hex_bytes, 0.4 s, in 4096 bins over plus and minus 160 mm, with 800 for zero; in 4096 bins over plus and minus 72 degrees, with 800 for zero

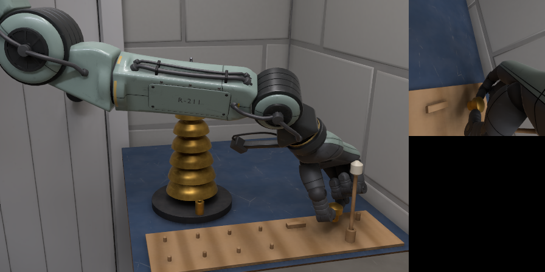R 233 369 666, 30 93 -23, 61 0 79, 10, tips 23 35 128, 24 76 131, 8 52 81, -13 48 72. Base. Camera 400, 0 32 95, 100 0 0

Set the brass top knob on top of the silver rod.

7CA8017857FC7FD802FFF8008008007FB7F37F580080E7D58008187DB800800800
